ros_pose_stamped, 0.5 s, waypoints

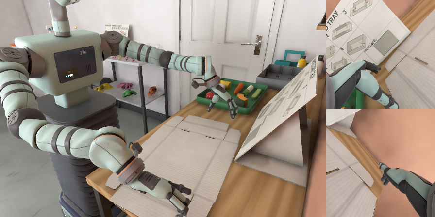R 763 -234 894, 26 3 -97, 96 11 26, 0, tips 54 80 67, 20 68 88, 4 70 94. L 685 237 917, -5 -1 -100, -99 -12 5, 81, tips 13 10 103, 18 -89 104, 3 -90 105. Base. Camera 951 -472 1315, -55 70 -45, 80 60 -4
right_pose: {position: {x: 0.7626, y: -0.2339, z: 0.8944}, orientation: {x: 0.659, y: 0.741, z: 0.097, w: 0.087}}
right_gripper: {position: 0.0000}
right_thumb: {thumb_x: 0.0539, thumb_y: 0.0801, thumb_z: 0.0666}
right_index: {index_x: 0.0198, index_y: 0.0680, index_z: 0.0883}
right_middle: {middle_x: 0.0042, middle_y: 0.0704, middle_z: 0.0937}
left_pose: {position: {x: 0.6854, y: 0.2368, z: 0.9168}, orientation: {x: 0.747, y: -0.664, z: -0.018, w: 0.021}}
left_gripper: {position: 0.0806}
left_thumb: {thumb_x: 0.0127, thumb_y: 0.0103, thumb_z: 0.1033}
left_index: {index_x: 0.0178, index_y: -0.0890, index_z: 0.1043}
left_middle: {middle_x: 0.0034, middle_y: -0.0895, middle_z: 0.1053}
base: {forward: 0.0000, left: 0.0000, turn_left: 0.000}

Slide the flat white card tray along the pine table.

right_pose: {position: {x: 0.7623, y: -0.2335, z: 0.8505}, orientation: {x: 0.659, y: 0.741, z: 0.097, w: 0.087}}
right_thumb: {thumb_x: 0.0541, thumb_y: 0.0809, thumb_z: 0.0668}
right_index: {index_x: 0.0198, index_y: 0.0679, index_z: 0.0883}
right_middle: {middle_x: 0.0044, middle_y: 0.0711, middle_z: 0.0944}
left_pose: {position: {x: 0.6852, y: 0.2382, z: 0.8731}, orientation: {x: 0.747, y: -0.664, z: -0.018, w: 0.021}}
